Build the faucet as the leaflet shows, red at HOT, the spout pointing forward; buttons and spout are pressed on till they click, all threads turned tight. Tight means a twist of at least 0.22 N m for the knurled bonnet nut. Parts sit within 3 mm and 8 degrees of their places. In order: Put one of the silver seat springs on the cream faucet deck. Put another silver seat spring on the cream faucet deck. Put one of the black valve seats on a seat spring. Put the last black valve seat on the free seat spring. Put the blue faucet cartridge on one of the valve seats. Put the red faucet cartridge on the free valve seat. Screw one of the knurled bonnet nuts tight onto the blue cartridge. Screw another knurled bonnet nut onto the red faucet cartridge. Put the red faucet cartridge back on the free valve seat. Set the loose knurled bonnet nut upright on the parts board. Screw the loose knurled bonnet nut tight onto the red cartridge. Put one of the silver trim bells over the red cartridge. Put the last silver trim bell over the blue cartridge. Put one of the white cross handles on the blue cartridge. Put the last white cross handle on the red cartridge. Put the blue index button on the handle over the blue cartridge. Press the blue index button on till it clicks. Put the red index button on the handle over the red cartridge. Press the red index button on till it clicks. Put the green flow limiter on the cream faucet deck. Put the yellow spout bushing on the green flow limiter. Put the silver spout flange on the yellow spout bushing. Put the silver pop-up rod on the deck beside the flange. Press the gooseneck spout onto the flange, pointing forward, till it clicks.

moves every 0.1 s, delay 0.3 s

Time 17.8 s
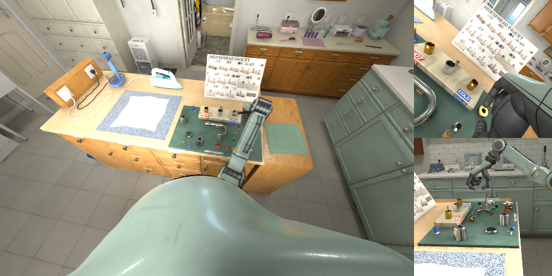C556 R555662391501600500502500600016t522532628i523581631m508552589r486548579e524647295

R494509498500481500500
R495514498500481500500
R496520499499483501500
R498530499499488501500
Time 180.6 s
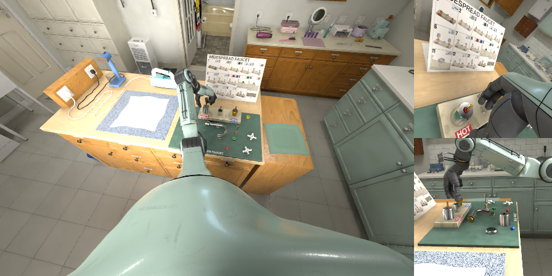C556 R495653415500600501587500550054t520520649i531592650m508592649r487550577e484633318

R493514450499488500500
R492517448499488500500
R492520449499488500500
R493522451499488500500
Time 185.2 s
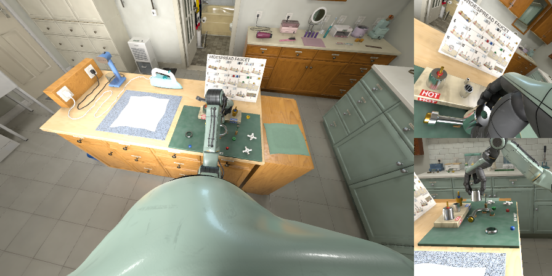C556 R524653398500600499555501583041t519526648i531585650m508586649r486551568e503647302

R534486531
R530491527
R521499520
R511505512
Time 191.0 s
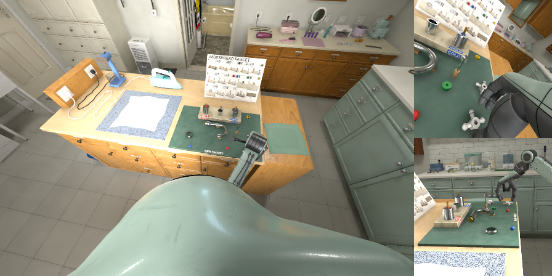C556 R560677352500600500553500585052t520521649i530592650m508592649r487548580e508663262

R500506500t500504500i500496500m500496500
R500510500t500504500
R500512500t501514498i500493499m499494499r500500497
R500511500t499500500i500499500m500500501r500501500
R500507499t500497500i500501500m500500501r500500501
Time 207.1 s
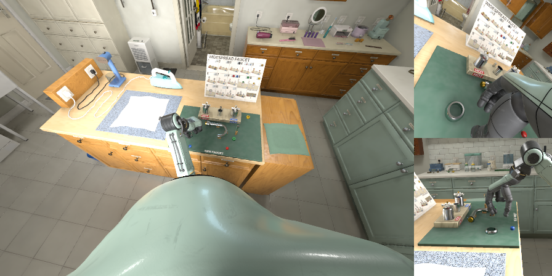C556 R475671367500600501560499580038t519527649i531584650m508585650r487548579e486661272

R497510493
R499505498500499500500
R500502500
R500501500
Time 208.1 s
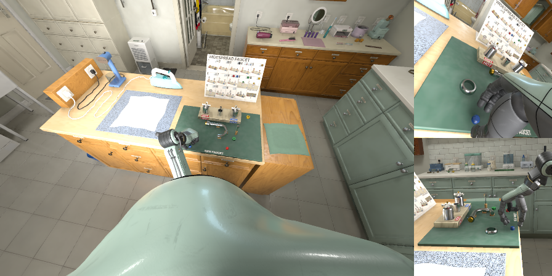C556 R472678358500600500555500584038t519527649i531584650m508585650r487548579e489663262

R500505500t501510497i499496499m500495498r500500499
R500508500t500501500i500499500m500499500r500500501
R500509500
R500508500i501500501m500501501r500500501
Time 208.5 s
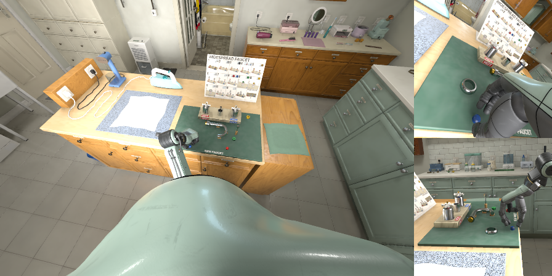C556 R472679358500600500555500584026t520534649i531579650m508579650r487548579e489663261

R500505500
hold
hold
Rt500502500i500497500m500498500
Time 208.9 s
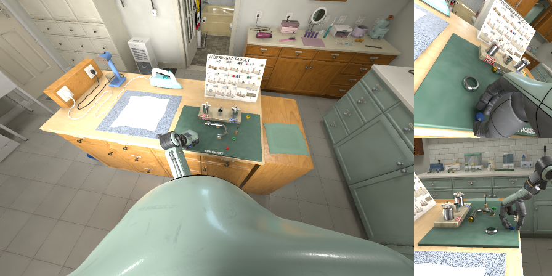C556 R472682358500600500555500584024t519535649i531578650m508578650r487548580e490664260

Rt500505500i500494500m500495500
Rt500506500i500493500
Ri499492499m500495500
Rt500507499i499493499m500495500
Rt500508499i500494500m500495500
Ri500495500m500495500
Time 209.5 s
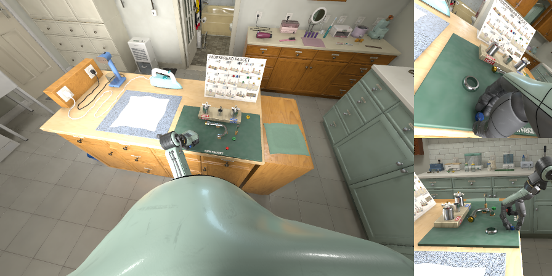C556 R472682358500600500555500584017t519537649i531572650m508573650r487548580e490664260

Rt500504499i500495500m500495500
Rt501507498i499499499m500498499r500500499
Rt501511497i499498499m499497498r500500497
R502501501t501513497r500500496
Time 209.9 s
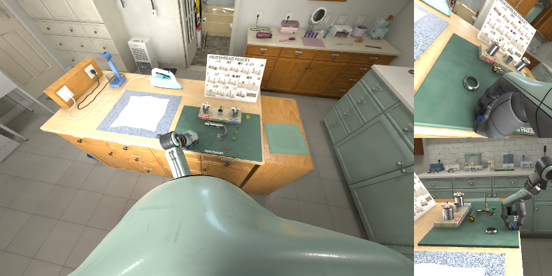C556 R472682358500600500555500584011t519538650i531565650m509569650r487548580e490664260

R505494504t501513497i500497499
R509485508m500496498r500500496
R518477516i499496498
R529475523m500494497r500500497
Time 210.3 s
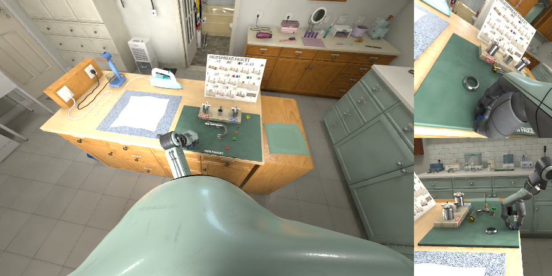C556 R472682358500600500555500584008t520540649i531565650m508569650r487548577e490663261

R536476528r500501497
R538478531
R539480532t500509497m500495498r500501497
R540482532
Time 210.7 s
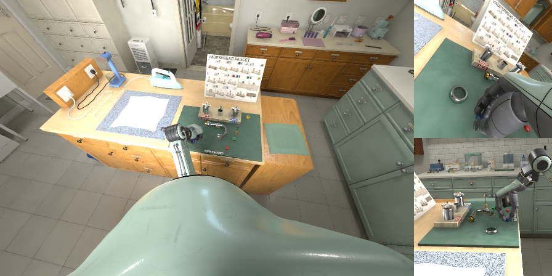C556 R482672367500600500555500584008t520541649i531565650m508569650r487548573e490661271

R541484533r500501497
R541485533
R541485533
R541486533r500502499
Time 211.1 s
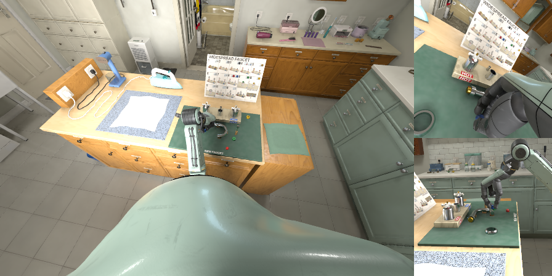C556 R500664381500600500555501584008t520540649i531565650m508569650r487550570e494656286

R541487533
R541488534
R541489534
R541490533
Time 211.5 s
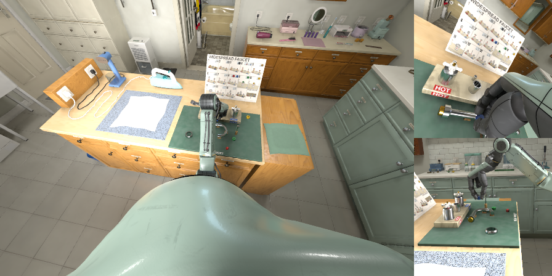C556 R518658396500600499555501584008t520540649i531565650m508569650r487551568e501649300

R539492532
R534495528
R524498521
R515501513
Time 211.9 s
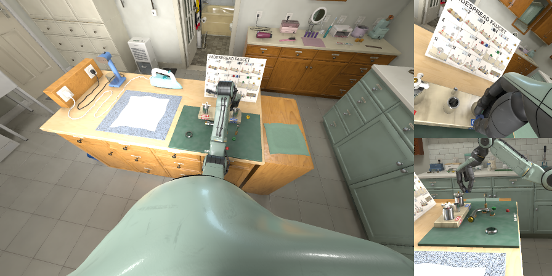C556 R536653410500600499555501584008t520540649i531565650m508569650r487552568e511638312

R506503506t499509498m500494498
R501503502
hold
hold
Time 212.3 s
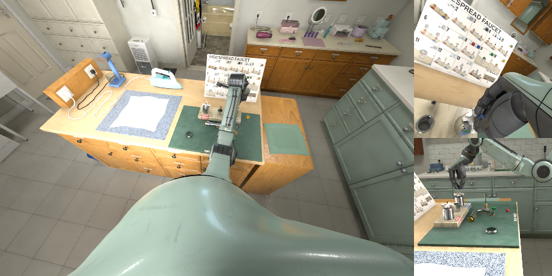C556 R546652418500600499555501584008t520540649i531565650m508569650r487552568e515633316

hold
R498503502499500497500
R497505503498500495500
R497505502498500497500
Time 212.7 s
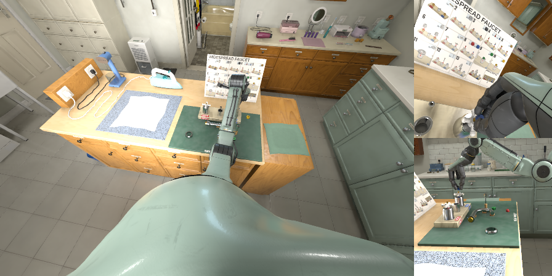C556 R546653419500600500555500584008t519540649i531565649m509569650r487552568e515634316

R499505501
R500505500
R500505500
R500503500i500498499m499494497
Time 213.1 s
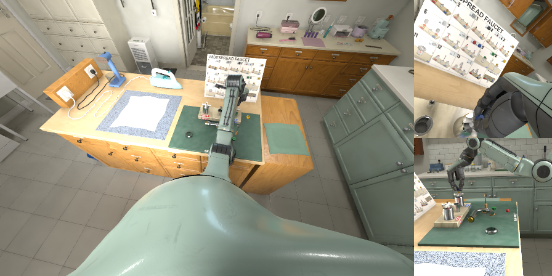C556 R546655419504600498555500584008t519540649i531565649m509569650r487552568e513633316

hold
hold
R500501500t500505499i500499500m500497499
Rt500499500i499500500m501500500
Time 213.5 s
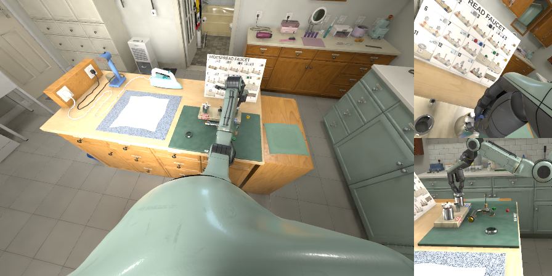C556 R546657419504600498555500584008t519540649i531565649m508569650r487552568e513634316

Rm500501500
Rt500499500i500501500m500501500
Rt500499500i500501500m500501500
R500499499i500502500m500501500
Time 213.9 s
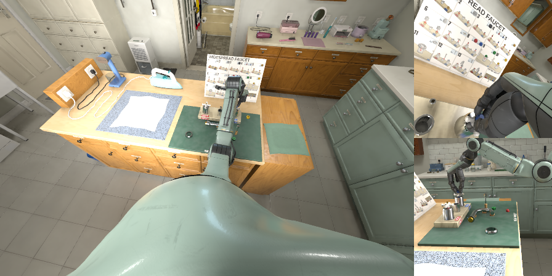C556 R546657420504600498555499584010t519539649i531565650m509570650r487552568e513634316

R500494499t500495500i500506500m500505500r500500501
R499489499501500499500t500494500i500513500m500509500r500498505
R499490495504500498500t501497499i500512500m500507499r500499506
R498494490507500498500i500507500m500503499r500499506
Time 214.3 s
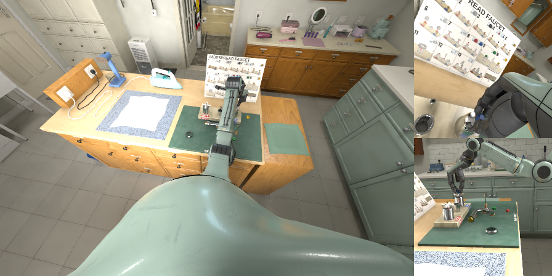C556 R546657419504600498555500584013t519538649i531567650m508572650r487552568e513634316

R498498485509500497500i500501501m500499500r500499506
R498501483509500497500i500499500r500498505
R499504486508500497500i500499500r500498505
R500506491506500498500
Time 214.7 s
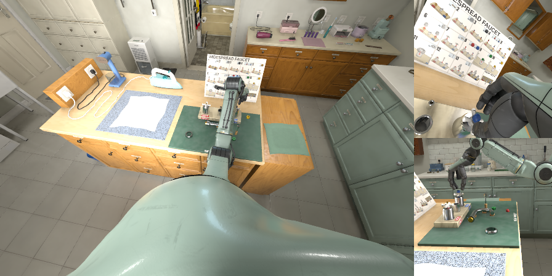C556 R545653417507600506555491583026t519534649i531579650m508579649r487551574e511640310

R500508496503500499500
R500509499
R500511500
R499516500
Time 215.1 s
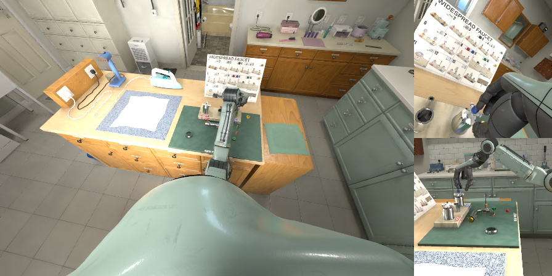C556 R545655412511598516554480582025t520534648i531578650m508578650r487548580e510647302

R499520500
R500523500
R500523500i501501502
R500522500
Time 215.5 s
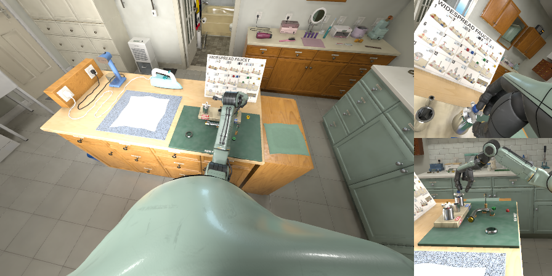C556 R545656413512597519554477581024t520534648i530577649m508578650r487548580e509648301

R500514501
R500506501i500502502
R500498502
R500492501
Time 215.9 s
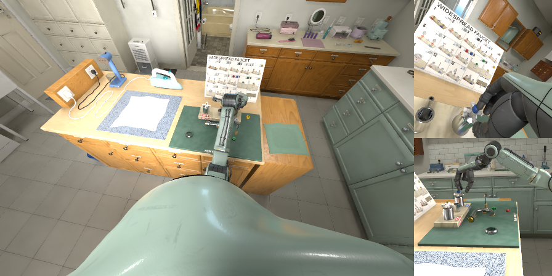C556 R545656413512597521554476581024t520534648i531577650m508578650r487548580e509648301

R500491500i500501500
Ri500499499
hold
hold
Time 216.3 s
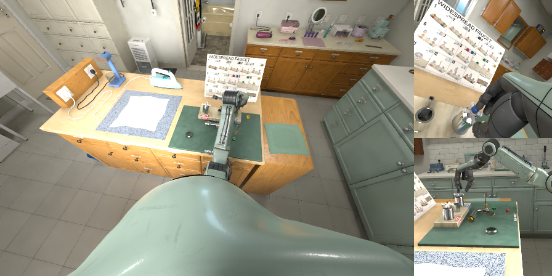C556 R545654411511598517554480582025t520534648i531579651m508578650r487548580e510646302

hold
hold
R498496494499500501500
R496493486498500501500
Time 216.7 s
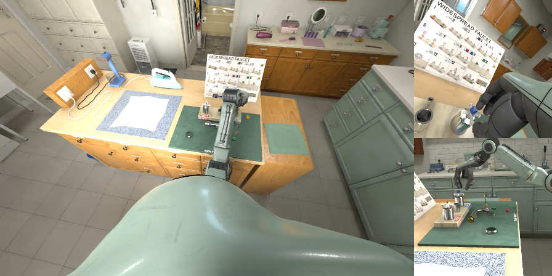C556 R545653412511598517554480582025t520534648i531578650m508578650r487548580e510646302

R494497475497500501500
R491503465497500502500
R489509459497500503500
R488513456496500503500
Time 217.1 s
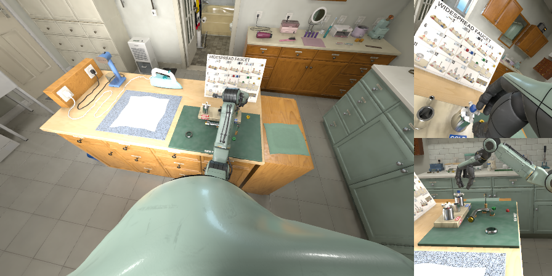C556 R544651407510598515554482582025t520534648i531578650m508578650r487548580e509648300

R488516456496500502500
R488517457496500502500
R488519457496500502500
R489521457496500503500
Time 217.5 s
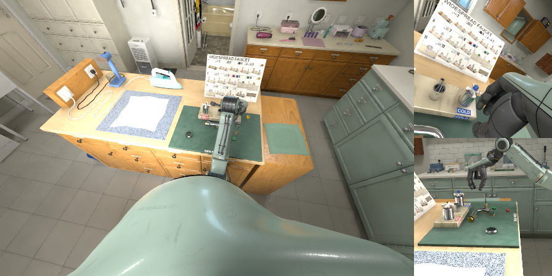C556 R539655389507599511555488583025t520534648i531578650m508578650r487548580e506655287

R489523458496500503500
R489525460496500502500
R491525466496500502500
R493524474496500502500
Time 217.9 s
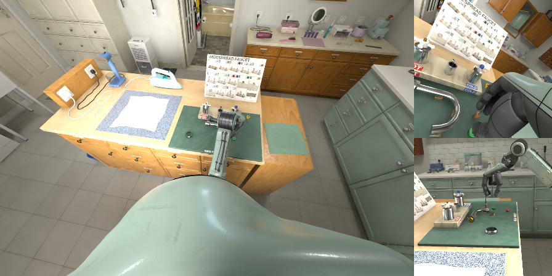C556 R534664370503600506555493583025t520534648i531578650m508578650r487548580e503661270

R496520484
R498515492498500501500
R499510497
R500505499
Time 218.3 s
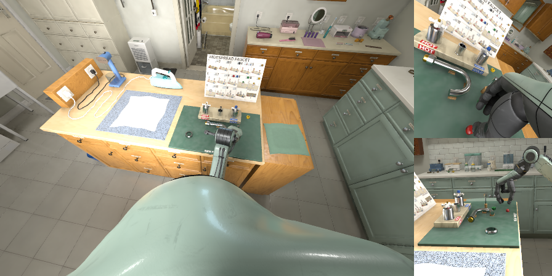C556 R530674356501600501555499583025t520534648i531578650m508578650r487548580e500664257

R500502500
hold
hold
hold
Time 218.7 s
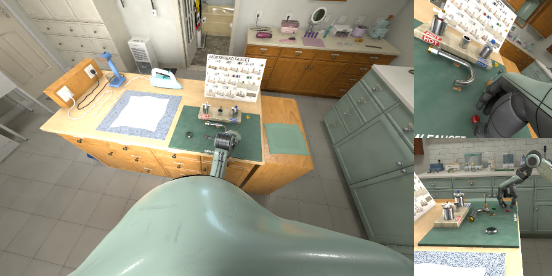C556 R530678355500600500555500583025t520534648i531578650m508578650r487548580e499664255

R500505500
R500509500
R500511500
R500510500
R500506500
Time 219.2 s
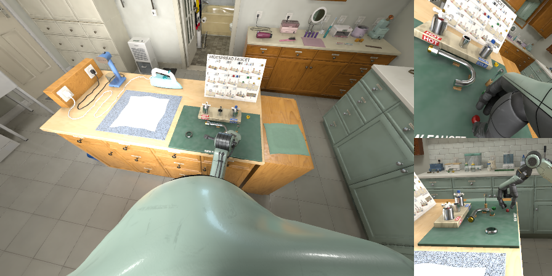C556 R530680355500600500555500583025t520534648i531578650m508578650r487548580e499664254

R500502500
hold
hold
Rt500503501i500496500m500496500
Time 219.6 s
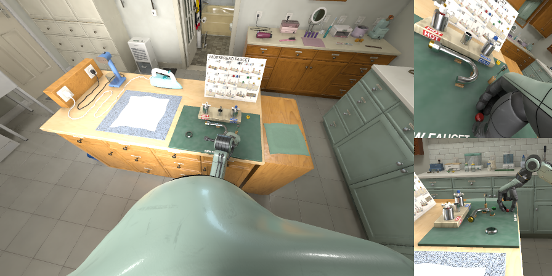C556 R530683355500600500555500583024t520534648i531577650m508578650r487548580e499665253

Rt500504500i500494500m500494500
Rt500505500
Rt500506500i500493500m500494500
Rt500506500i500494500m500494500
Rt500507500i500494500m500494500
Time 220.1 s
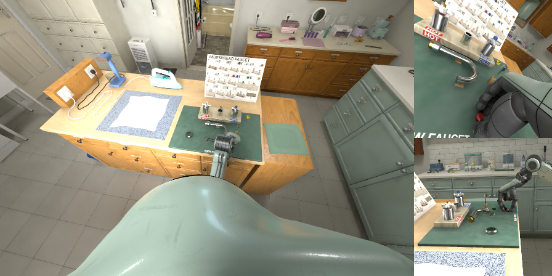C556 R530682355500600500555500583019t520535649i531573650m508573650r487548580e499665253

Rt500509499i500493499m500494499
Rt500506498i500498499m500498499
Rt501510497i499497498m499498498r500500498
Rt501513496i499497498m499497498r500500496
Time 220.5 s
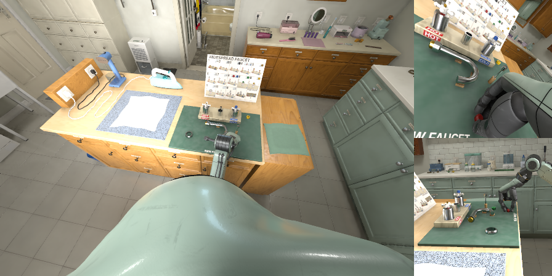C556 R530682355500600500555500583012t519537650i531567651m509567651r487548580e499665254

R500498502i499497499
R498489506r500500496
R494480514i499496499r500500497
R488474526i499495498m500496498r500500497
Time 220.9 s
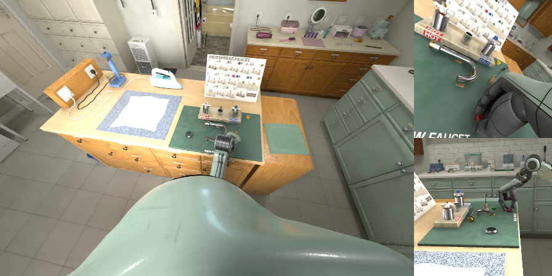C556 R530682355500600499555501583009t519538649i531566650m508567650r487548577e499665254

R484473535i499494498r500501497
R482475541
R480478544r500501497
R480480545
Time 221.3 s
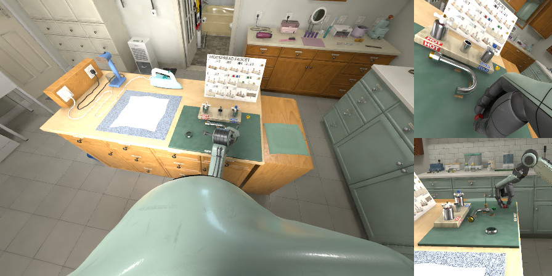C556 R526673363500600500555500583009t519539649i531566650m508567650r487548573e500662267

R479481545r500501497
R479482545
R479483546
R479485547r500502499
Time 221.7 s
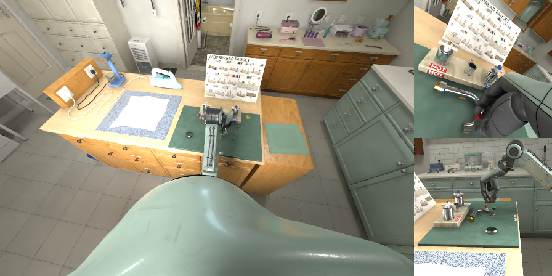C556 R517664383500600499555500583009t519539649i531566650m508567650r487550570e499655288

R479486547
R479487547
R480489545
R482492541
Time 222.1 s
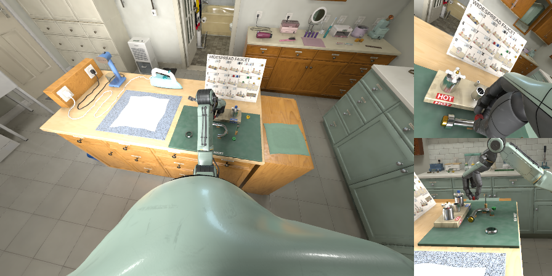C556 R508657403500600499555501583009t519539649i531566650m508567650r487551568e495644306

R485495533
R490499523
R495503513
R498504505
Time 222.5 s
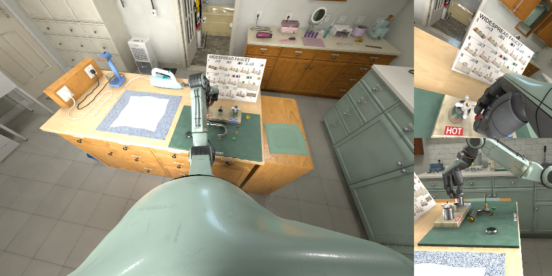C556 R499652422500600499555501583009t519539649i531566650m508567650r487552568e491632319

R500503500
hold
hold
hold
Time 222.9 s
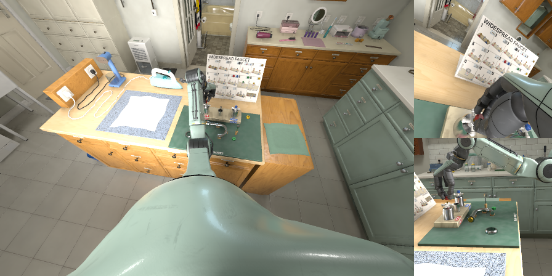C556 R497653427500600499555500583009t519539649i531566650m508567650r487552568e490630321

R501502501
R502504502
R501505501
R500505500
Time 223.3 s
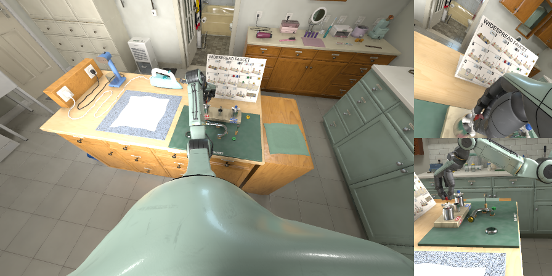C556 R497653427500600500555500583009t519539649i531566650m508567650r487552568e490630321

R500505500
R500505500
hold
R500501500
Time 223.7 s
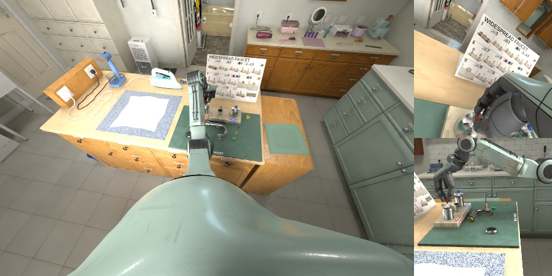C556 R497656428500600500555500583009t519539649i531566650m508567650r487552568e490631320

hold
hold
R500501500t501505499i499497499m500498499
Rt500499500i500499500m500499500
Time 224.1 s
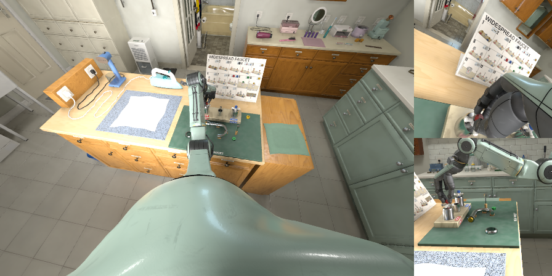C556 R497657428500600500555500583009t519539649i531566650m508567650r487552568e491631320

Ri500501500m500501500
Ri500501500
R500500500t500500499i500502500m500502500
R500499500t500499500i500502500
R500494500t500495500i500506500m500506500r500500501
R500489499501500500500t500494500i500510500m500510500r500498505
R499490495504500498500t500496500i499509500m500508500r500499506
